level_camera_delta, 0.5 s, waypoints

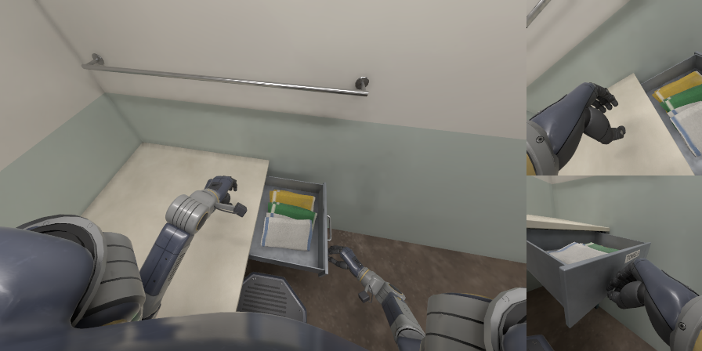R 280 830 163, -61 75 26, -13 -42 90, 0, tips 15 42 124, 22 51 125, 4 49 125, -13 51 122, -27 53 109. L -110 535 294, 11 98 16, -11 17 -98, 43, tips 14 -18 124, 21 -76 125, 4 -77 125, -13 -76 122, -28 -79 109. Base. Head 9 54. Camera 1526, 0 81 58, 100 0 0

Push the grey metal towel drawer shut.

R470500505500499500500t500502499i500498499m500499499r500500500l500500500 L501500500500500500501t500500500i500500500m500501500r500500500l500500500
